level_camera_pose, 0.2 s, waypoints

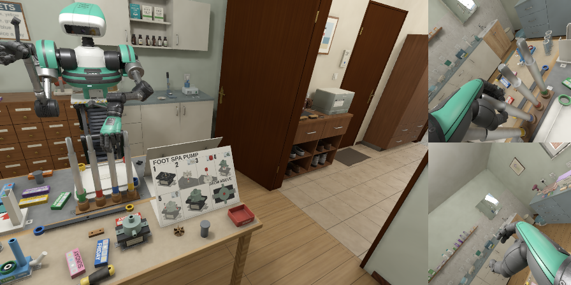R -670 102 792, 86 5 -51, -51 -5 -86, 46, tips 15 17 124, 24 77 125, 6 77 125, -10 40 66, -21 39 60. L -416 474 834, 0 100 0, -6 0 100, 21, tips 16 -28 124, 24 -64 125, 6 -63 125, -10 -40 60, -21 -41 54. Base. Camera 772, 4 44 90, 100 -8 0
R332525448586505449449495414046t500500500i500500500m500500500r500500500l500500500 L396619458500600500494500600021t500500500i500500500m500500500r500500500l500500500 B500500500

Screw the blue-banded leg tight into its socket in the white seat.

R335530447583522448449492415046m500499500r499500500l501500500 L396619458500600500494500600005t500485496i499506498m500508497r500499498l500500498
